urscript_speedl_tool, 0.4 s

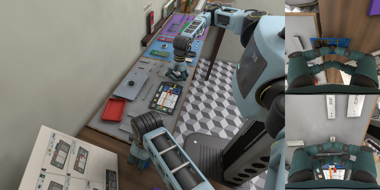R 160 578 645, -4 100 -8, 90 0 -45, 0, tips 19 -6 109, 19 8 109, -19 6 108, -19 -7 108. L -35 555 217, -13 99 5, -41 -1 -91, 8, tips 19 12 109, 19 -12 109, -19 -6 107, -19 6 107. Base. Camera 586, -4 73 68, 100 5 0

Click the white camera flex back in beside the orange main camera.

speedl(in_tool([-0.141, -0.031, 0.005, -0.01, 0.01, -0.08]), a=5) # right
rq_move(255) # right
set_thumb([0.000, 0.000, 0.000]) # right
set_index([0.000, 0.000, 0.000]) # right
set_middle([0.000, 0.000, 0.000]) # right
set_ring([0.000, 0.000, 0.000]) # right
speedl(in_tool([0.000, 0.000, 0.000, 0.00, 0.00, 0.00]), a=5) # left
rq_move(255) # left
set_thumb([0.000, 0.000, 0.000]) # left
set_index([0.000, 0.000, 0.000]) # left
set_middle([0.000, 0.000, 0.000]) # left
set_ring([0.000, 0.000, 0.000]) # left
set_base([0.000, 0.000, 0.000])
